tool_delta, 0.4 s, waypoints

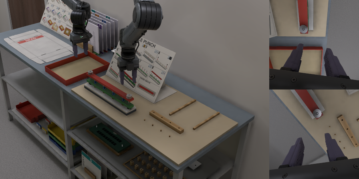R -13 907 1539, 1 100 0, 96 0 28, 50. L -278 906 1823, 0 100 0, -84 0 -54, 50. Base. Camera 1145, 1 53 85, 100 -2 0

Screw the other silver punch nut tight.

R491496489500500500500 L495508490500500500500 B500500500
